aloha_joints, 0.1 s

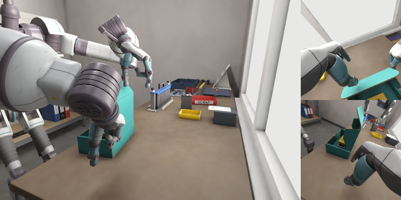R joints 108 26 -101 57 133 -80 -76, 787 -100 90, -25 -6 -97, -23 97 0, 41, tips 21 16 154, 22 100 155, 8 54 93. L joints 93 45 -61 115 47 -91 77, 743 139 258, 4 -17 -99, -96 -27 1, 46, tips 22 -13 153, 21 -103 155, 9 -54 93. Torso joints 472. Base. Camera 1136 -409 364, -50 83 -26, 86 52 0
[1.616, 0.789, -1.066, 2.004, 0.827, -1.593, 1.349, 0.38, 0.022, -0.013, 0.153, 0.021, -0.103, 0.155, 0.009, -0.054, 0.093, 1.890, 0.452, -1.766, 1.002, 2.329, -1.388, -1.326, 0.35, 0.021, 0.016, 0.154, 0.022, 0.100, 0.155, 0.008, 0.054, 0.093, 0.472, 0.000, 0.000, 0.000]

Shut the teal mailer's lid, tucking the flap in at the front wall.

[1.594, 0.783, -1.072, 2.076, 0.805, -1.634, 1.408, 0.38, 0.022, -0.013, 0.153, 0.022, -0.104, 0.155, 0.009, -0.054, 0.092, 1.890, 0.452, -1.766, 1.002, 2.328, -1.388, -1.325, 0.35, 0.021, 0.016, 0.154, 0.022, 0.100, 0.155, 0.008, 0.054, 0.093, 0.472, 0.000, 0.000, 0.000]
